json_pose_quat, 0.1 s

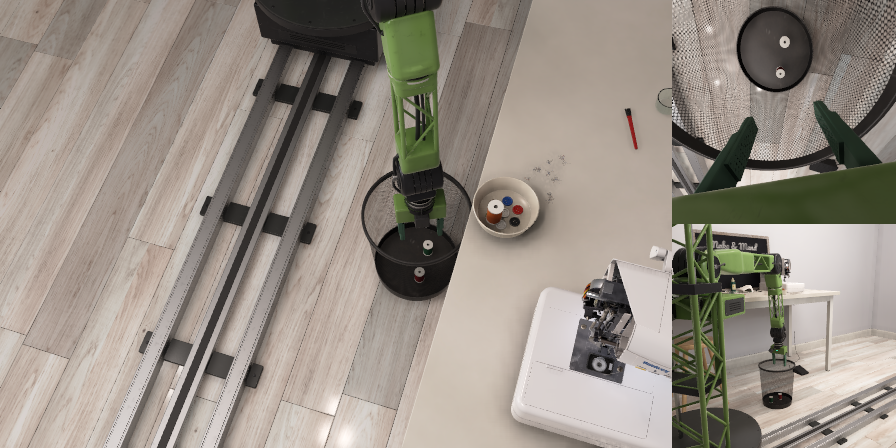R 896 -14 277, 10 0 -100, 16 99 2, 75. Base. Camera 1718 -279 2062, -45 4 -89, 25 97 -8
{"arm": {"position": [0.896, -0.014, 0.277], "rotation": [0.049, 0.081, 0.996, 0.004], "gripper": 0.075}, "base": [0.000, 0.000, 0.000]}

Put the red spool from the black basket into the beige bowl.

{"arm": {"position": [0.898, -0.015, 0.226], "rotation": [0.052, 0.047, 0.998, 0.001]}}
